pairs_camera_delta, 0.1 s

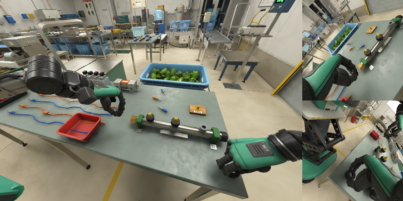R 259 219 318, 6 76 65, -99 -1 11, 29, tips 15 25 124, 24 69 125, 7 69 125, -10 43 56, -22 42 51. L -130 43 387, 5 76 65, -58 55 -60, 5, tips 15 -38 124, 24 -57 125, 7 -60 125, -10 -43 56, -22 -42 51. Base. Head 15 29. Camera 425, -5 -75 -65

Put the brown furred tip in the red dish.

R: position x=+0 y=+0 z=+0 grip=-15 thumb thumb_x=+2 thumb_y=+20 thumb_z=-6 index index_x=-1 index_y=-11 index_z=-3 middle middle_x=+0 middle_y=-9 middle_z=-3 ring ring_x=+0 ring_y=+0 ring_z=+0 little little_x=+0 little_y=+0 little_z=+0 | L: position x=-62 y=-3 z=+9 rotation rx=-0.3 ry=-4.5 rz=-3.9 grip=-5 thumb thumb_x=+1 thumb_y=-13 thumb_z=-4 index index_x=-2 index_y=+6 index_z=-2 middle middle_x=+0 middle_y=+8 middle_z=-3 ring ring_x=+0 ring_y=+0 ring_z=+0 little little_x=+0 little_y=+0 little_z=+0 | base forward=+0 left=+0 turn_left=+0.0 | head pan=+0.0 tilt=-0.1
